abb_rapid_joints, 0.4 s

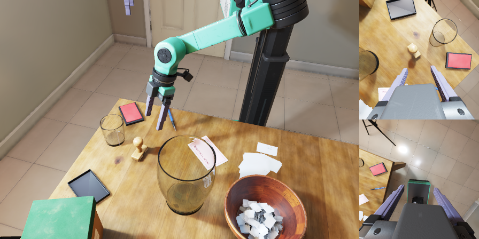R joints 109 7 -90 73 108 -98 68, 494 31 1056, 0 0 -100, 0 -100 0, 80. L joints 23 110 -48 122 81 -50 60, 384 465 874, 23 11 -97, 55 -84 3, 62. Torso joints 735. Camera 314 1075 1455, -1 -72 -69, -100 1 1
T_ROB_R: MoveAbsJ [109.4,6.5,-90.2,73.0,107.9,-97.5,67.6], vmax, fine, tool0;
T_ROB_R: g_MoveTo 80.0;
T_ROB_L: MoveAbsJ [22.8,110.1,-48.4,121.8,80.7,-50.2,60.0], vmax, fine, tool0;
T_ROB_L: g_MoveTo 62.0;
Set_torso [734.7];

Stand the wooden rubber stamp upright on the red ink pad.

T_ROB_R: MoveAbsJ [109.4,6.4,-90.2,72.8,107.9,-97.5,67.6], vmax, fine, tool0;
T_ROB_L: MoveAbsJ [22.3,103.5,-42.3,113.9,84.2,-60.1,61.8], vmax, fine, tool0;
